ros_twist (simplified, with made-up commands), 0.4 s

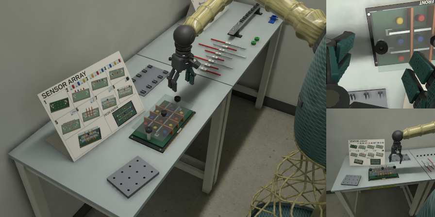R 647 -206 160, 1 1 -100, 72 69 1, 82. Camera 549 1049 1058, 11 -76 -64, -99 -15 1

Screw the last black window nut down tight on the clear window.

twist: {linear: {x: -0.079, y: 0.032, z: 0.087}, angular: {x: -0.01, y: 0.00, z: 0.00}}
gripper: {position: 0.112}
